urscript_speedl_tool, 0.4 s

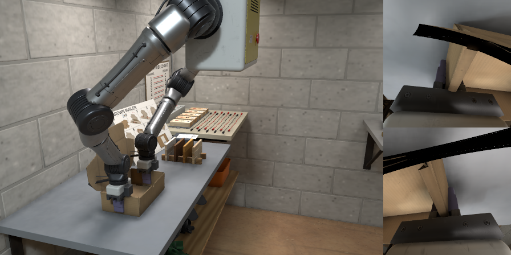R -194 605 1323, 0 100 1, 30 -1 95, 8. L -268 613 1100, 0 100 0, 30 0 95, 10. Base. Camera 639, 0 27 96, 100 1 0

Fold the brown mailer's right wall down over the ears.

speedl(in_tool([0.001, 0.002, 0.041, 0.00, 0.00, 0.01]), a=5) # right
rq_move(233) # right
speedl(in_tool([0.000, 0.000, 0.009, 0.00, 0.00, 0.00]), a=5) # left
rq_move(233) # left
set_base([0.000, 0.000, 0.000])
